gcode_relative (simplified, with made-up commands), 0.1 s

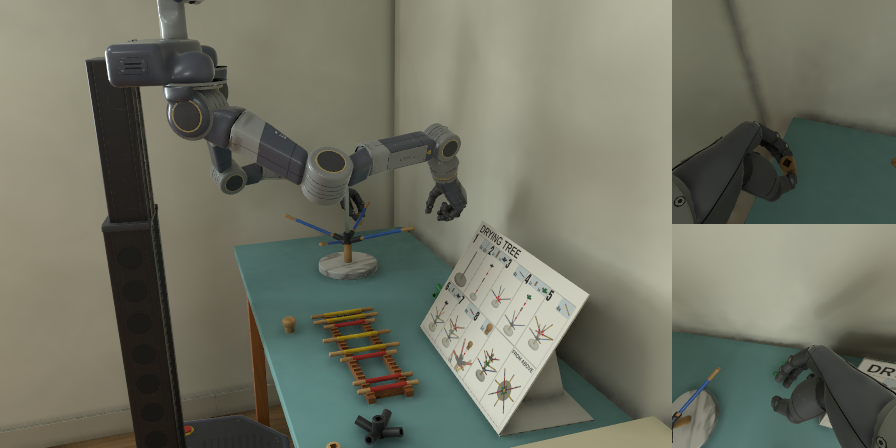R 639 -100 258, -35 53 -77, 90 -4 -44, 18, tips 15 30 125, 24 64 126, 7 63 125, -10 40 66, -21 39 59. L 554 468 77, 35 -36 -87, -71 -70 0, 19, tips 15 -29 124, 23 -63 125, 7 -62 126, -10 -41 58, -22 -41 53. Base. Camera 158 -1484 718, 15 94 -32, 99 -17 -3

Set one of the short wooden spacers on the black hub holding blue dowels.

T1 G91 G1 X0.0 Y0.0 Z0.0 A0.0 B0.0 C0.0 S18.4
T2 G91 G1 X0.0 Y0.0 Z0.0 A0.0 B0.0 C0.0 S3.8
